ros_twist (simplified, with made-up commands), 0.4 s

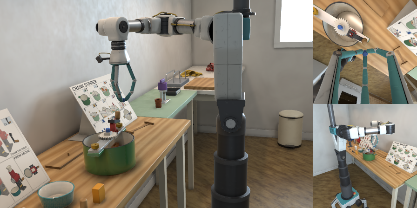R 445 -120 239, 0 0 -100, 0 -100 0, 13, tips 0 -12 199, 11 6 199, -12 8 199. Base. Camera -14 1135 542, 24 -94 -24, -97 -23 -4

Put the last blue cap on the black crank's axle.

twist: {linear: {x: 0.036, y: 0.132, z: -0.085}, angular: {x: -0.01, y: 0.01, z: 0.02}}
gripper: {position: 0.000}
thumb: {thumb_x: 0.000, thumb_y: 0.000, thumb_z: 0.000}
index: {index_x: -0.001, index_y: 0.003, index_z: 0.000}
middle: {middle_x: 0.000, middle_y: 0.000, middle_z: 0.000}
cmd_vel: {linear: {x: 0.000, y: 0.000}, angular: {z: 0.000}}
